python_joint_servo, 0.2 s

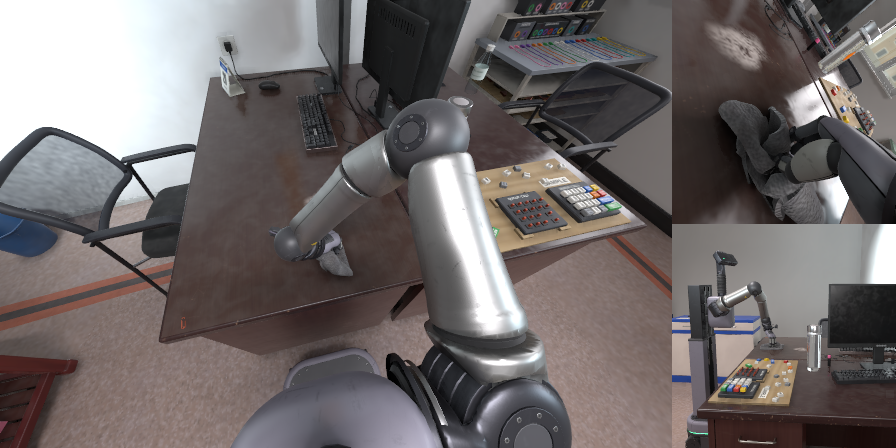R joints 122 6 40 117 87 72 -21, 416 -58 13, 1 0 -100, 51 -86 0, 0, tips 15 40 101, 20 48 105, 3 44 104, -10 42 103. Torso joints 671. Base. Camera 120 -16 573, 56 -13 -82, -22 -97 0
arm.servo_j([2.123, 0.101, 0.706, 2.036, 1.524, 1.255, -0.358])
arm.gripper.move(0.000)
arm.move_thumb(0.015, 0.040, 0.101)
arm.move_index(0.020, 0.048, 0.105)
arm.move_middle(0.003, 0.044, 0.104)
arm.move_ring(-0.010, 0.042, 0.103)
torso.move(0.671)
base.move(0.000, 0.000, 0.000)

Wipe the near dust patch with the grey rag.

arm.servo_j([2.176, 0.251, 0.565, 2.118, 1.406, 1.181, -0.409])
arm.move_thumb(0.016, 0.057, 0.092)
arm.move_index(0.017, 0.033, 0.098)
arm.move_middle(0.004, 0.038, 0.101)
arm.move_ring(-0.010, 0.043, 0.103)
